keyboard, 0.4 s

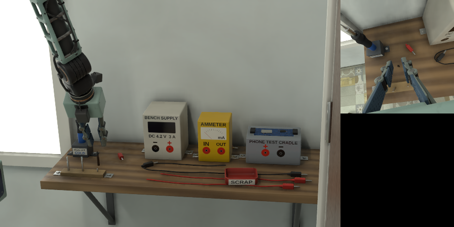R -231 579 1485, 7 87 49, 99 -1 -12, 26. Base. Camera 664, -1 33 95, 100 4 0

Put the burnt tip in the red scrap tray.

> d1 f5 w1 i1
